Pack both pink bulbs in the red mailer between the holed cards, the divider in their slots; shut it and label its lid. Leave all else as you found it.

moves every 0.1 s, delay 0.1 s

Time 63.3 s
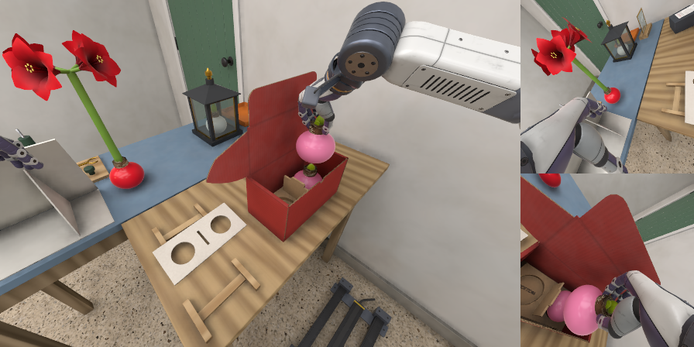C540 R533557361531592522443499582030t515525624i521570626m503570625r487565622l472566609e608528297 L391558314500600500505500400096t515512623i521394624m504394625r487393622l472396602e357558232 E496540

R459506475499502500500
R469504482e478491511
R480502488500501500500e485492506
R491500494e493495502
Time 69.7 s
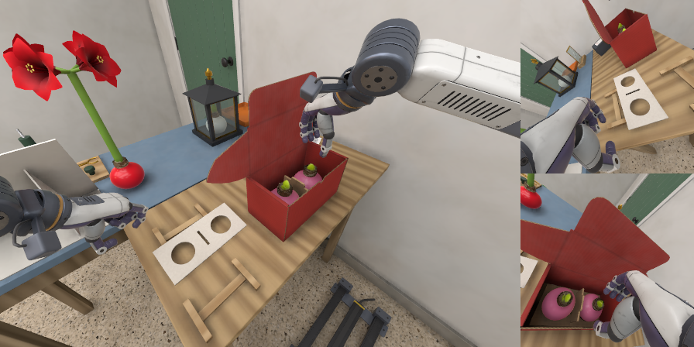C540 R533562352504600503466499594051t515514624i521579626m504580625r487580621l472581609e613533295 L429599314499600502443501418019t517478606i517431607m506456573r490460565l479461559e362582238 E496540

R509494501498503503500 L530527496500513501500t500501500i499496501m500500501r500500501l500500501
R504497501 L521519497500509501500
L512510498500504500500
R499500500500500500500 L505504499i500499500
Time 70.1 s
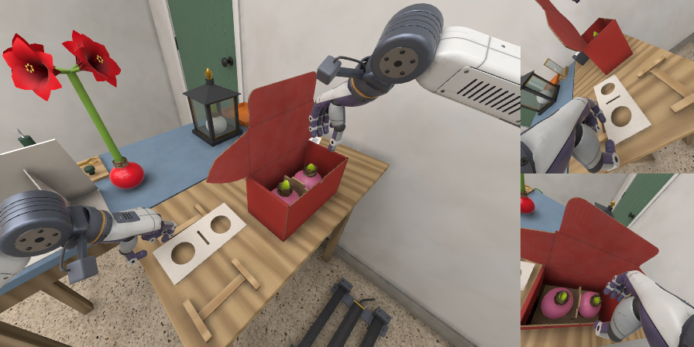C540 R537559352500600500470500595051t515514624i521579626m504580625r487580621l472581609e616533292 L440609312497600502431500428020t517478606i517428608m506457574r490460566l479461559e366591244 E496540

hold
L499500500500500500500
hold
R500500500
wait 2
L502505498
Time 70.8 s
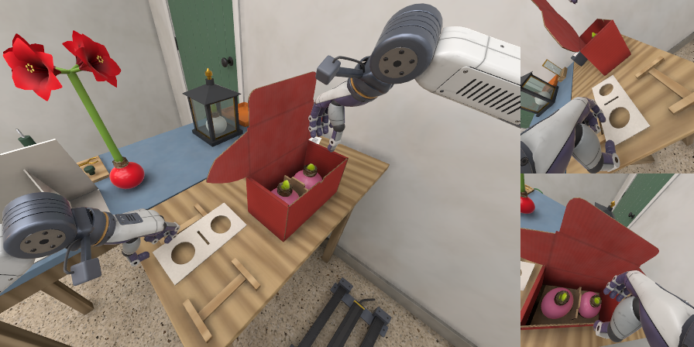C540 R537559352500600500470500595051t515514624i521579626m504580625r487580621l472581609e616533292 L440609312498600502430500428021t517478606i517428607m506457574r490460566l479461559e367592245 E496540

L505512496
L507518493
L507521493
L505521495
